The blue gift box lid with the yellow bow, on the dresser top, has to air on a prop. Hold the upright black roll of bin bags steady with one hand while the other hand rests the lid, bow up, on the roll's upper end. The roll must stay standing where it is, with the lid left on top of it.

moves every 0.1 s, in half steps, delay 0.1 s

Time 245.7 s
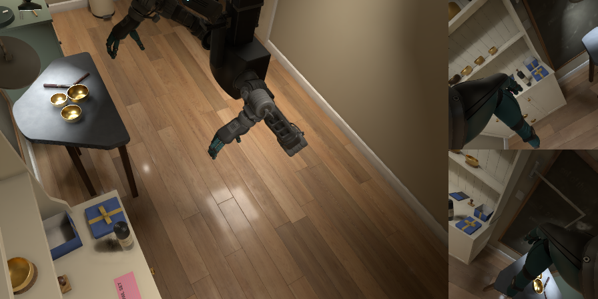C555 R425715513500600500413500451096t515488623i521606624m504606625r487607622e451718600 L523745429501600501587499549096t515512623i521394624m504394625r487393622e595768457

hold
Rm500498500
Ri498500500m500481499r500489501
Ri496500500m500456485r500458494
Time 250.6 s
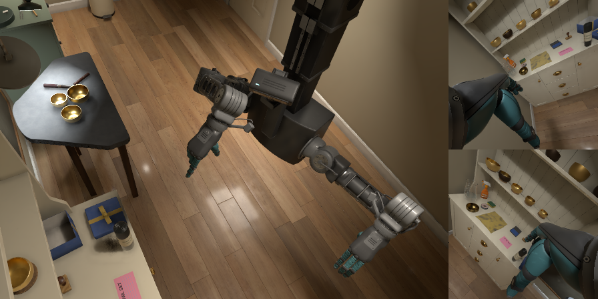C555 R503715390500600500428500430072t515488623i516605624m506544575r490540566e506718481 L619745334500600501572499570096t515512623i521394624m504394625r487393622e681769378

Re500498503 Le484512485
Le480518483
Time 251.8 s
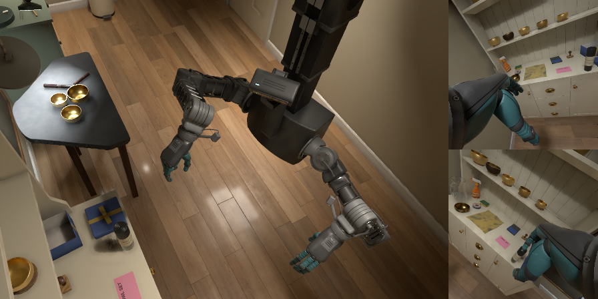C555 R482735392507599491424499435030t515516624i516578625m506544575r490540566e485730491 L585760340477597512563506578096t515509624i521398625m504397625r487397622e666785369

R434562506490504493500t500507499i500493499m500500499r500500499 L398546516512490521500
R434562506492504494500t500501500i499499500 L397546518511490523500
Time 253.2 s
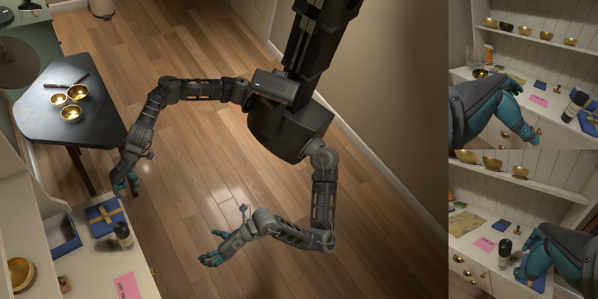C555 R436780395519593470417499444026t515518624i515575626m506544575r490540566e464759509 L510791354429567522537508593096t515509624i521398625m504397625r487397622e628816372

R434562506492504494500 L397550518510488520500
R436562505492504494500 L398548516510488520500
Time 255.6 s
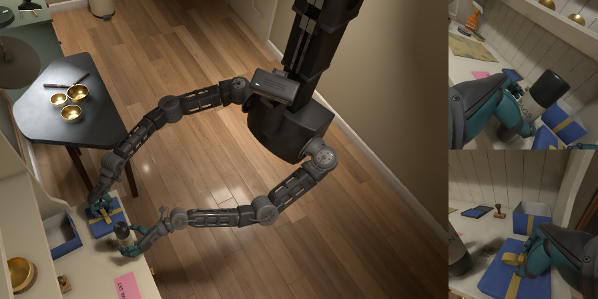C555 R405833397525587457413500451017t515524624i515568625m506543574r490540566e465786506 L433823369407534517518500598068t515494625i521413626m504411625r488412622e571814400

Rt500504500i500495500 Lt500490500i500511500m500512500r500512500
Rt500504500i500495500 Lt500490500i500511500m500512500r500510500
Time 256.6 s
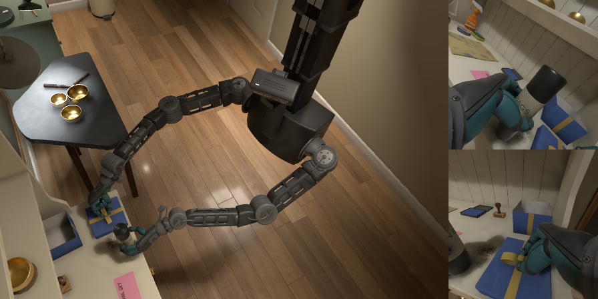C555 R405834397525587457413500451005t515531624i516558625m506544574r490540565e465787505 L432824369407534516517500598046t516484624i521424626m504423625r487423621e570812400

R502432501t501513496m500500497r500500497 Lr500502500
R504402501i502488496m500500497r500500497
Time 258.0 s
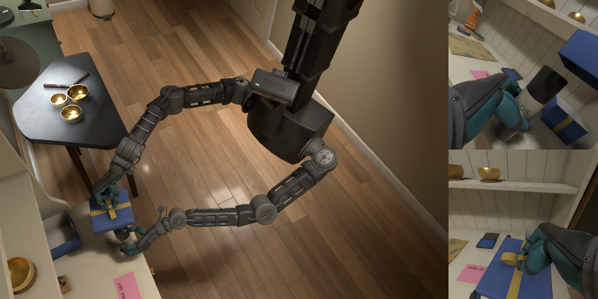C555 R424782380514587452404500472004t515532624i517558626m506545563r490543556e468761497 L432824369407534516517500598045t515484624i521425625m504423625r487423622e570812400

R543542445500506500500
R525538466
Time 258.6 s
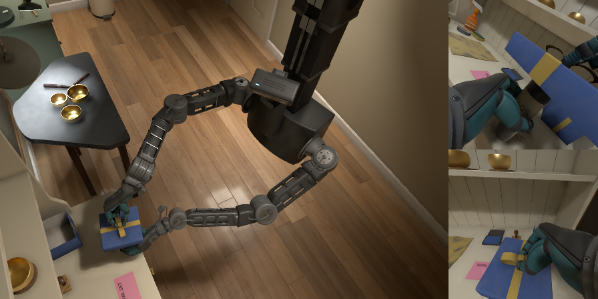C555 R432791369512587452403500475004t515532624i517558626m506545563r490543556e473764487 L432824369407534516517500598045t515484624i521425625m504423625r487423622e570812400

Rt503512496r500501500
hold
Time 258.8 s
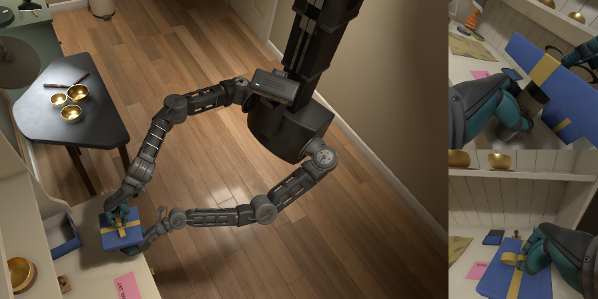C555 R432791369512587452403500475004t515532624i517558626m506545563r490543556e473764487 L432824369407534516518500598045t515484624i521425625m504423625r487423622e570812400

hold
R500504497
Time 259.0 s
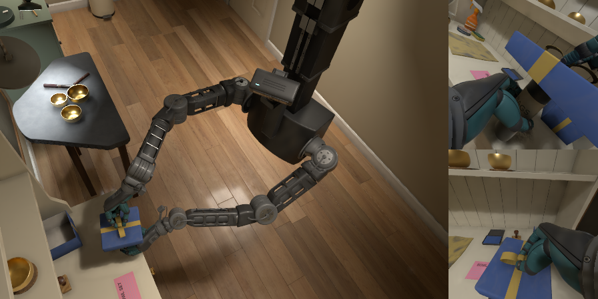C555 R432791369512587452403500475004t516532624i517558626m506545563r490543556e473764487 L432824369407534516518500598045t515484624i521425625m504423625r487423622e570812400

R499508494
R501510496
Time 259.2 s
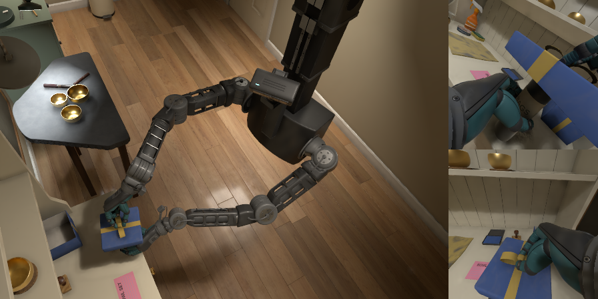C555 R432791369512587452403500475004t516532624i517558626m506545563r490543556e473764487 L432824369407534516517500598045t515484624i521425625m504423625r487423622e570812400

R501510498
R500512500
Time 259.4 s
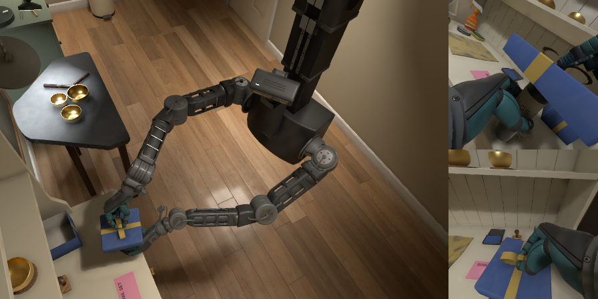C555 R432792369512587452403500475004t516532624i517558626m506545563r490543556e473764486 L432824369407534516517500598045t515484624i521425625m504423625r487423622e570812400

R500512500
R500500500
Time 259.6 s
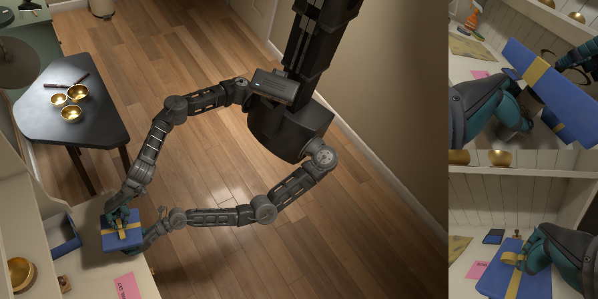C555 R432793369512587451403499475004t516532624i517558625m506545563r490543556e473765486 L432824369407534516517500598046t515484624i521425625m504423625r487423622e570812400

hold
hold
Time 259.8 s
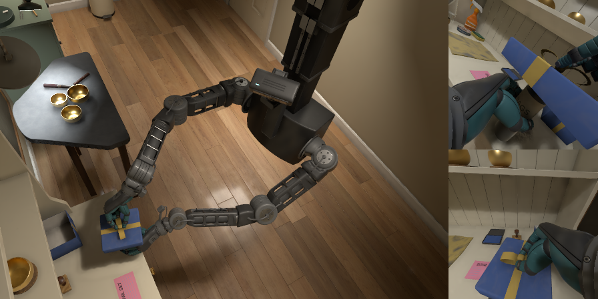C555 R432793369512587451403499475004t516532624i517558626m506545563r490543556e473765486 L432824369407534516518500598046t515485624i521425625m504423625r487423622e570812400

R500500500
hold
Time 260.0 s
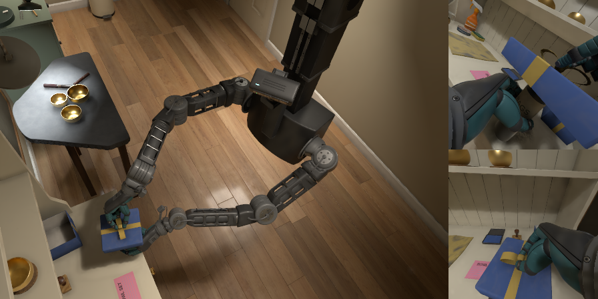C555 R432793369512587452403500475004t516532624i517558626m506545563r490543556e473765486 L432824369407534516518500598046t515485624i521425625m504423625r487423622e570812400

hold
Rt501510497i501489496
Rt500504499i500496499
Rt500499500i500501500
Rt500497500i500503500
Rt501496500i500505500
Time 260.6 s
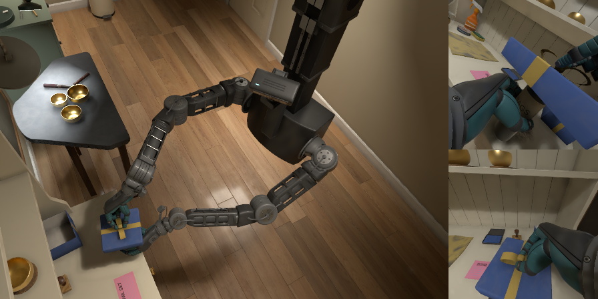C555 R432793369512587452403500475006t516531624i516559626m506545563r490543556e473765486 L432824369407534516518500598046t515485624i521425625m504423625r487423622e570812400

Rt500490500i499512500m500499504r500498504
Rt499493500i499510500r500497506
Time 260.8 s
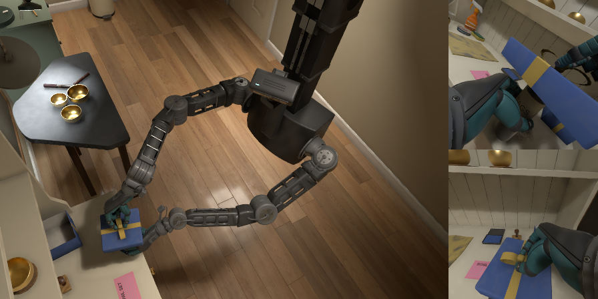C555 R432793369512587452403500475010t516528624i516562626m506545563r490543556e473765486 L432824369407534516518500598046t515485624i521425625m504423625r487423622e570812400

Rt499497500m500499508r500497507
Rm500499507r500499505
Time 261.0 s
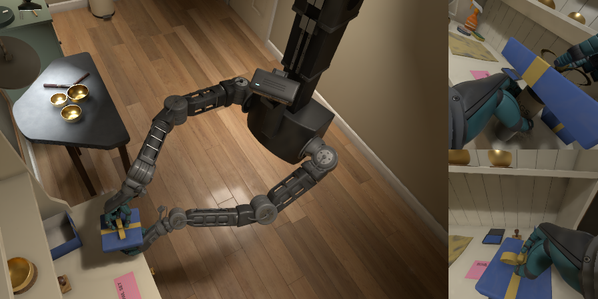C555 R432793369512587452403500475019t516522624i516570626m506544566r490541561e473765486 L432824369407534516517500598046t515485624i521425625m504423625r487423622e570812400

Rm500500506r500500504
Rt500498500i500501500m500500502 Lt502488499i499506499
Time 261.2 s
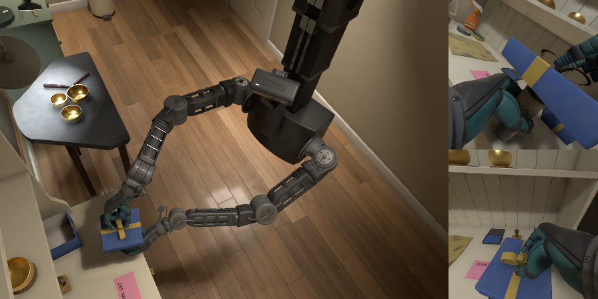C555 R432793369512587452403500475019t515523624i515571626m506543571r490540564e473765486 L432824369407534516517500598046t515485624i521425625m504423625r487423622e570812400

R500494500m500500502 Lt501495500i500502500m500502500r500501500
R502484501 Lt500501500i500499500m500499500r500499500
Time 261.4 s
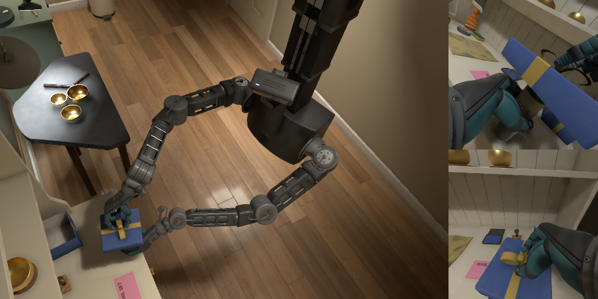C555 R432793369512587452403500475020t515523624i515571626m506543573r490540565e473765486 L432824369407534516518500598046t515485624i521425625m504423625r487423622e570812400

R510470507 Lt500502500i500497500m500497500r500497500
R519460512 Lt500499500i500499500m500499500r500499500
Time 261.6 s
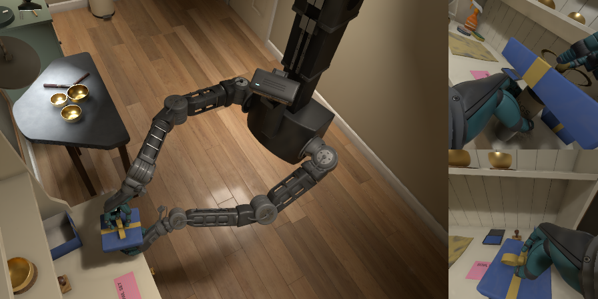C555 R432791369512587452403500475021t515521624i515572626m506543574r490540566e473764486 L432824369407534516518500598048t515486624i521424625m504423625r487423622e570812400

R534456521 Lt500501500i500498500m500498500r500498500
R552454531 Lt500503500i500497500m500497500r500497500
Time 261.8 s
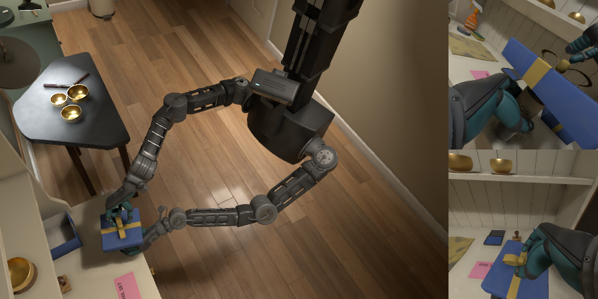C555 R435787370512587451403500475021t515521624i515572626m506543574r490540566e473762488 L432824369407534516518500598050t515487624i521423625m504421625r487422622e570812400

R563456539 L511500498t500513500i500486500m500488500r500487500
R571456542 L524500495t500505500i500495500m500497500r500496500e527508473
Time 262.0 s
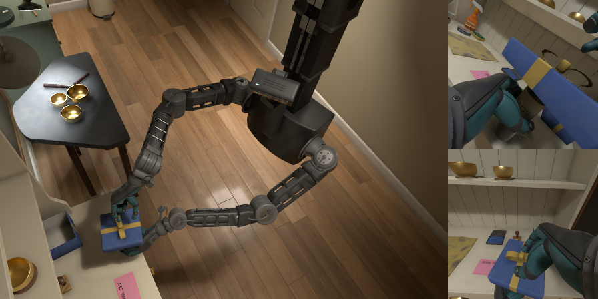C555 R441782374512587451403499475021t515521624i515572626m506543574r490540566e471760491 L432824369407534516518500598054t515489625i521421625m504419625r487419622e570812400

R572460541 L544502491t500511500i500488500m500489500r500488500e548520459
R570462537 L563500489t500503500i500495500m500495500r500495500e565530456
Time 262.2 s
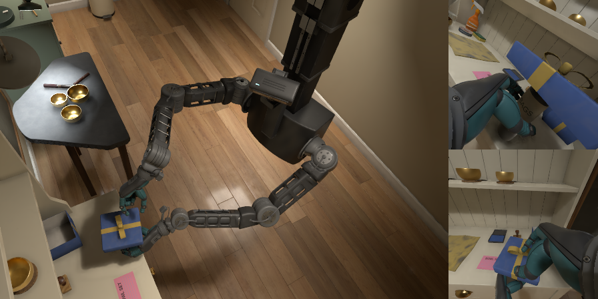C555 R448778378512586451403499475021t515521624i515572626m506543574r490540566e469758496 L435824368407534516517500598066t515495625i521414626m504414626r487414622e573813398

R555470531 L584502488t500506500i500491500m500491500r500491500e583542455
R537478520 L598500486e596540454
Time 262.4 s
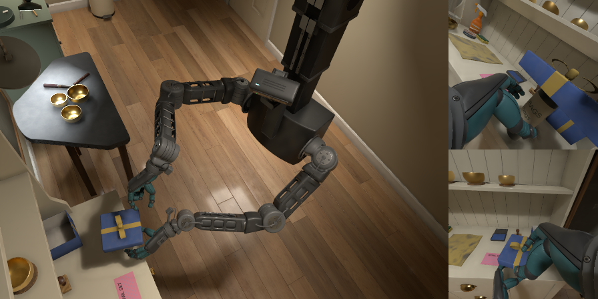C555 R455774381512586451403499475021t515521624i515572626m506543574r490540566e468756499 L442824367407534516517500599076t515499625i521409626m504409626r487408622e579816393

R517492510 L604502480e602536456
R508496503 L603500482e603526462
